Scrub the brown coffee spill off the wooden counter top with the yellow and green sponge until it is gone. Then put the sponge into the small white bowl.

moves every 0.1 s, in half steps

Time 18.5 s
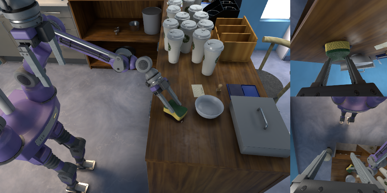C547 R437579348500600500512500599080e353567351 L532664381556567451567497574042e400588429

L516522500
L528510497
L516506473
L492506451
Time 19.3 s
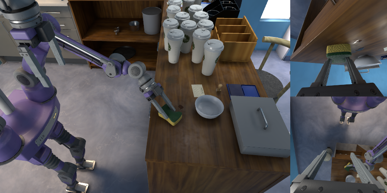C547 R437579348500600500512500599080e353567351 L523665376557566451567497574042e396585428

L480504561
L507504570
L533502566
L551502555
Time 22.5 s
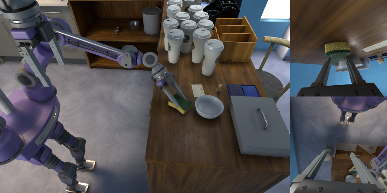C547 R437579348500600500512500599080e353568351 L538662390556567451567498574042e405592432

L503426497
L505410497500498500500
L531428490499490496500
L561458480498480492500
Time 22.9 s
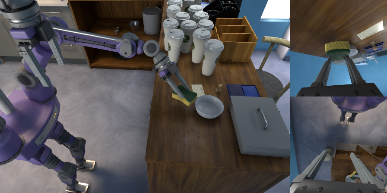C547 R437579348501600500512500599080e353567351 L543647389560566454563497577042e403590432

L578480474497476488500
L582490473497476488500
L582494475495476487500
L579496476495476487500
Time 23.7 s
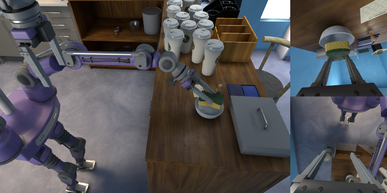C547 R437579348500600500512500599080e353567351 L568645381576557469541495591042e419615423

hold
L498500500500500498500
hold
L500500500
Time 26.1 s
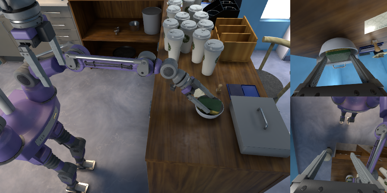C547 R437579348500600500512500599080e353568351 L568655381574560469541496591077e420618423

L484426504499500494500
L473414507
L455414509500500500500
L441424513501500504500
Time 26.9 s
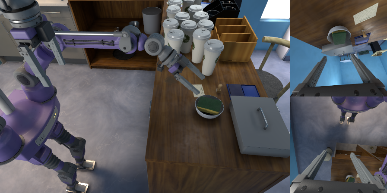C547 R437579348500600500512500599080e353567351 L553630384574561470541496591080e406594426

hold
hold
hold
hold
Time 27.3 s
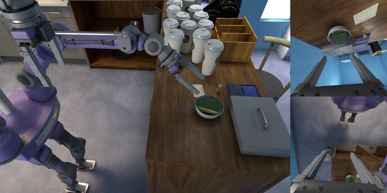C547 R437579348500600500512500599080e353567351 L553630384574561470541496591080e406594426

hold
hold
hold
hold
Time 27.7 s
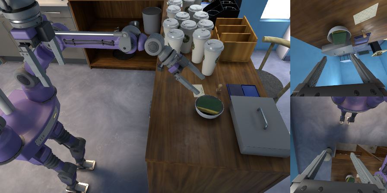C547 R437579348500600500512500599080e353567351 L553630384574561470541496591080e406594426

hold
hold
hold
hold
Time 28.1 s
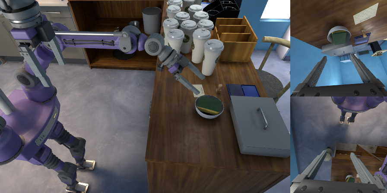C547 R437579348500600500512500599080e353567351 L553630384574561470541496591080e406594426

hold
hold
hold
hold
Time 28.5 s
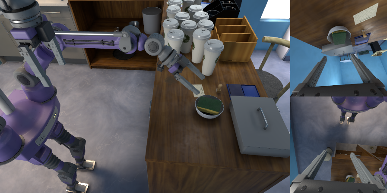C547 R437579348500600500512500599080e353567351 L553630384574561470541496591080e406594426

done
